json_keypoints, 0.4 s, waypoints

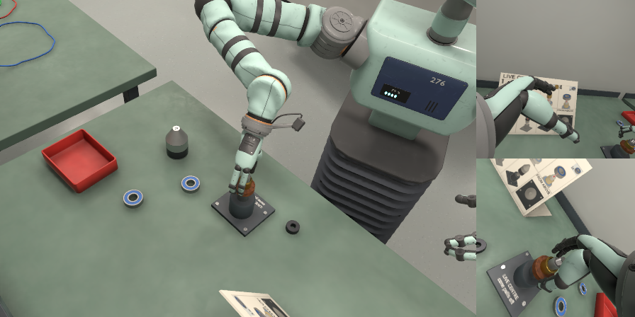R 486 -260 123, 0 0 -100, 100 0 0, 56, tips 13 5 105, 21 73 105, 6 73 106. L 563 96 349, 0 -84 -55, -100 5 -8, 81, tips 13 10 103, 18 -89 104, 3 -89 105. Base. Camera 993 -79 806, -61 -25 -75, -46 88 8
{"right": {"points": [486.4, -260.5, 242.8, 448.2, -260.3, 122.9, 524.1, -260.5, 122.8], "thumb": [12.8, 4.8, 104.7], "index": [20.5, 73.2, 105.4], "middle": [5.6, 73.4, 105.7]}, "left": {"points": [562.8, 196.1, 414.2, 512.5, 98.2, 344.8, 612.6, 92.9, 352.6], "thumb": [12.7, 10.3, 103.3], "index": [17.8, -89.0, 104.3], "middle": [3.4, -89.5, 105.3]}, "base": [0.0, 0.0, 0.000]}

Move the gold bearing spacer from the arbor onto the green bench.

{"right": {"points": [486.5, -260.4, 243.2, 457.2, -260.4, 123.3, 515.5, -260.5, 123.2], "thumb": [12.8, 14.5, 104.7], "index": [19.9, 63.0, 105.4], "middle": [5.6, 62.6, 105.7]}, "left": {"points": [563.2, 196.5, 413.9, 512.9, 98.6, 344.5, 613.0, 93.3, 352.3]}, "base": [0.0, 0.1, 0.000]}
